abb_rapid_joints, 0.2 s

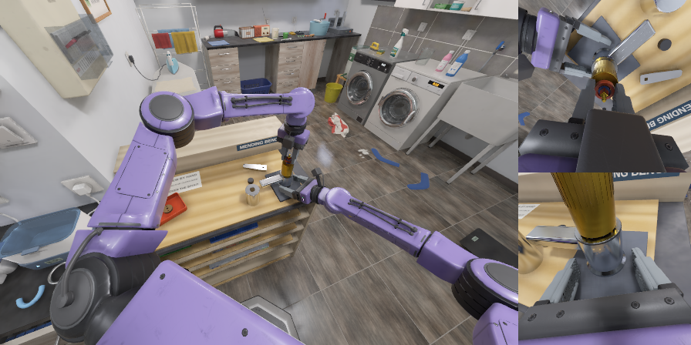R joints 77 21 76 79 -29 -9 112, 580 117 41, 33 86 -39, 93 -35 0, 78. L joints 115 23 61 72 -32 -97 -114, 590 139 171, 0 0 -100, 8 100 0, 29. Torso joints 756. Base. Head 26 48. Camera 115 33 611, 61 29 -74, 44 -90 0
T_ROB_R: MoveAbsJ [77.2,20.8,75.7,79.4,-29.5,-8.7,112.3], vmax, fine, tool0;
T_ROB_R: g_MoveTo 78.0;
T_ROB_L: MoveAbsJ [115.3,23.3,60.8,72.4,-32.4,-97.1,-114.4], vmax, fine, tool0;
T_ROB_L: g_MoveTo 29.2;
Set_torso [756.0];
Set_base [0.0,0.0,0.0];
Set_head [25.9,48.0];

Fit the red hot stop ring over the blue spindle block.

T_ROB_R: MoveAbsJ [77.5,19.4,73.9,77.5,-29.3,-9.3,113.0], vmax, fine, tool0;
T_ROB_L: MoveAbsJ [114.0,23.0,60.7,71.5,-33.1,-96.2,-115.2], vmax, fine, tool0;
T_ROB_L: g_MoveTo 21.2;
Set_torso [754.9];
Set_base [0.2,0.0,0.0];
